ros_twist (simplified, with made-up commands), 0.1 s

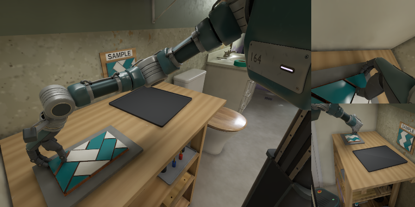R 639 -46 36, -16 -1 -99, 98 8 -16, 39, tips 14 17 125, 24 72 125, 6 71 125, -10 43 56, -22 42 51. Base. Camera 294 263 424, 3 -87 -49, -100 -2 -1

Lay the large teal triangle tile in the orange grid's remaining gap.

twist: {linear: {x: 0.002, y: 0.000, z: 0.014}, angular: {x: 0.00, y: 0.00, z: 0.00}}
gripper: {position: 0.043}
thumb: {thumb_x: 0.000, thumb_y: -0.013, thumb_z: 0.000}
index: {index_x: 0.002, index_y: 0.020, index_z: 0.000}
middle: {middle_x: 0.000, middle_y: 0.012, middle_z: -0.002}
ring: {ring_x: 0.000, ring_y: 0.000, ring_z: 0.000}
little: {little_x: 0.000, little_y: 0.000, little_z: 0.000}
cmd_vel: {linear: {x: 0.000, y: 0.000}, angular: {z: 0.00}}
